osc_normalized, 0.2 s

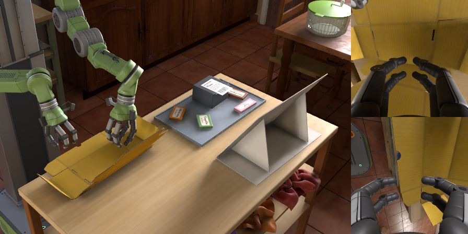R 384 -83 42, 42 1 -91, 91 2 42, 46, tips 18 -31 131, 18 31 131, -18 31 131, -18 -31 131. L 539 42 84, 5 -27 -96, 0 96 -28, 12, tips 18 14 147, 18 -14 146, -18 -14 147, -18 14 147. Base. Camera 1498 -717 1068, -55 60 -59, 73 69 3

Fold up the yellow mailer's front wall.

[0.011, -0.037, -0.124, -0.001, 0.007, 0.014, 0.26, 0.000, 0.000, 0.000, 0.000, 0.000, 0.000, 0.000, 0.000, 0.000, 0.000, 0.000, 0.000, 0.003, -0.028, -0.184, 0.002, -0.007, 0.021, 0.81, 0.000, 0.000, 0.000, 0.000, 0.000, 0.000, 0.000, 0.000, 0.000, 0.000, 0.000, 0.000, 0.000, 0.000, 0.000]
